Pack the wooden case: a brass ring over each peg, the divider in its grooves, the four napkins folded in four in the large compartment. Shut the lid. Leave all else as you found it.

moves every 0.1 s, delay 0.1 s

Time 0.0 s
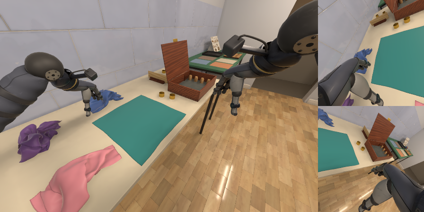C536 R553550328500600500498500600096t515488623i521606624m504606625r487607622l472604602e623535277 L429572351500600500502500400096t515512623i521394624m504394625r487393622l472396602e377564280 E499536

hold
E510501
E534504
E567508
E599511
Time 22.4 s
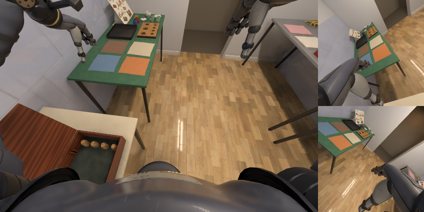C558 R554542332500600500499500600096t515488623i521606624m504606625r487607622l472604602e624527280 L430564356500600500501500400096t515512623i521394624m504394625r487393622l472396602e377556285 E500557

B539500500
B536500500
B532500501
B528500501
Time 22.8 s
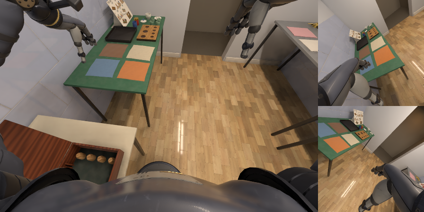C558 R554542332500600500499500600096t515488623i521606624m504606625r487607622l472604602e624527278 L430564356500600500501500400096t515512623i521394624m504394625r487393622l472396602e378556284 E500557

B524500500
B520500500
B517500500
B513500500
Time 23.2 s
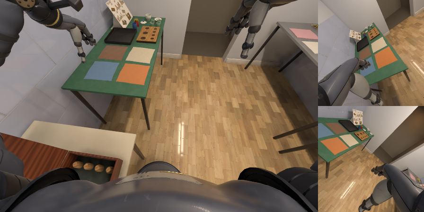C558 R554542332500600500499500600096t515488623i521606624m504606625r487607622l472604602e624527280 L430564356500600500501500400096t515512623i521394624m504394625r487393622l472396602e378556285 E500557

B508500500
B504500500
B501500501
B500500506
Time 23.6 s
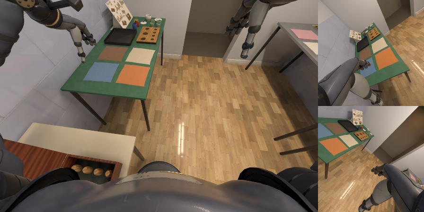C558 R554542332500600500499500600096t515488623i521606624m504606625r487607622l472604602e624527280 L430564356500600500501500400096t515512623i521394624m504394625r487393622l472396602e377556285 E500557

B500500513
B500500521
B500500528
R498500500 L498500500 B500500535
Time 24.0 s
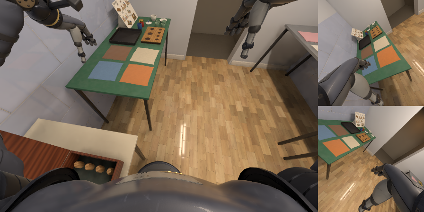C558 R554542332500600500499500600096t515488623i521606624m504606625r487607622l472604602e624527279 L430564356500600500501500400096t515512623i521394624m504394625r487393622l472396602e378556287 E500557

B500500541
B500500547
R499500500 L499500499 B500500552
B500500558
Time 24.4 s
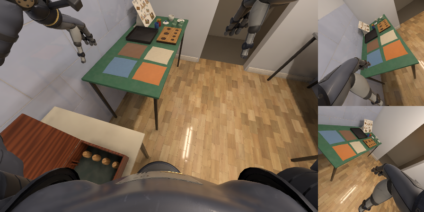C558 R554542332500600500499500600096t515488623i521606624m504606625r487607622l472604602e625527278 L430564356500600500501500400096t515512623i521394624m504394625r487393622l472396602e379556288 E500557

B500500563
B500500568
B500500571
R499499499 B500500574
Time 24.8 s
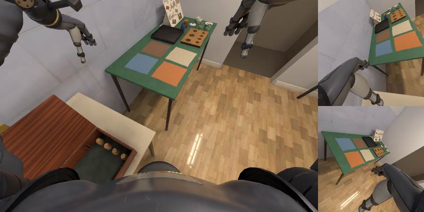C558 R554542332500600500499500600096t515488623i521606624m504606625r487607622l472604602e624527280 L430564355500600500501500400096t515512623i521394624m504394625r487393622l472396602e377556285 E500557

B500500577
L499500499 B500500580
B500500582
B500500583
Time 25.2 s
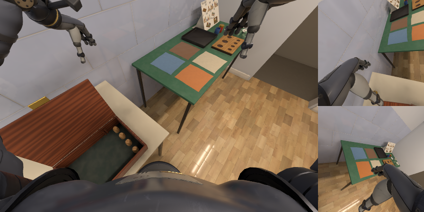C558 R554542332500600500499500600096t515488623i521606624m504606625r487607622l472604602e625527277 L429564355500600500501500400096t515512623i521394624m504394625r487393622l472396602e379557289 E500557

L500499499 B500500583
B500500583
B500500583
B500500581
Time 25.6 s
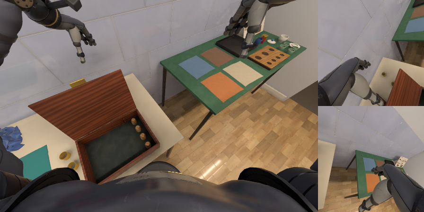C558 R554542332500600500499500600096t515488623i521606624m504606625r487607622l472604602e625527277 L429564355500600500501500400096t515512623i521394624m504394625r487393622l472396602e379556289 E500557

B500500579
B500500576
B500500573
B500500569
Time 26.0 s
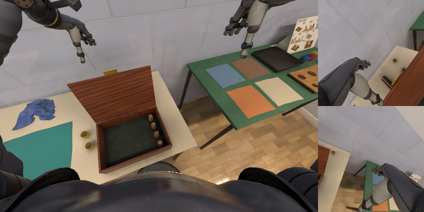C558 R554542332500600500499500600096t515488623i521606624m504606625r487607622l472604602e625527277 L429564355500600500501500400096t515512623i521394624m504394625r487393622l472396602e379556288 E500557

B500500565
L501500500 B500500560
B500500555
B500500550
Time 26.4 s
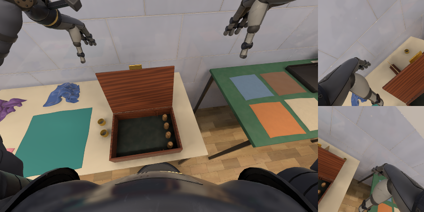C558 R554542332500600500499500600096t515488623i521606624m504606625r487607622l472604602e624527281 L430564355500600500501500400096t515512623i521394624m504394625r487393622l472396602e377556285 E500557

B500500544
R501500499 B500500537
B500500530
R502500500 L502499500 B500500524
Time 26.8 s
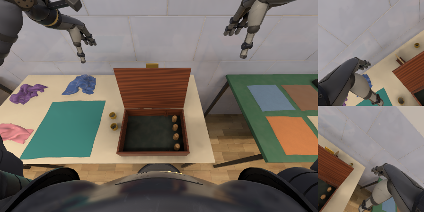C558 R554542332500600500499500600096t515488623i521606624m504606625r487607622l472604602e624527279 L430564355500600500501500400096t515512623i521394624m504394625r487393622l472396602e378556287 E500557

R502500500 B500500517
L502500500 B500500510
R501500499
L501500500
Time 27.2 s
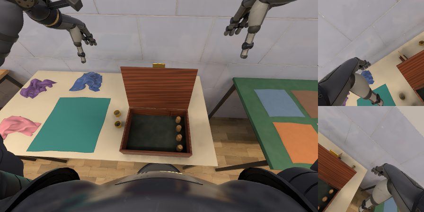C558 R554542332500600500499500600096t515488623i521606624m504606625r487607622l472604602e624527280 L430564355500600500501500400096t515512623i521394624m504394625r487393622l472396602e378556286 E500557

hold
hold
hold
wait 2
Li501500500r500513502l500503502
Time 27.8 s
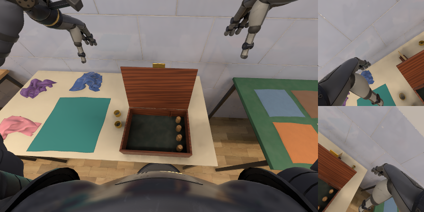C558 R554542331500600500499500600096t515488623i521606624m504606625r487607622l472604602e624527280 L430564356500600500501500400096t515512623i521394624m504394625r487393622l472396602e378556286 E500557

Li502500500m501500500r500546492l502524507
Li502500500m502500500r502561468l506556494
Lr503548450l507560465
Lr502519456l504536454
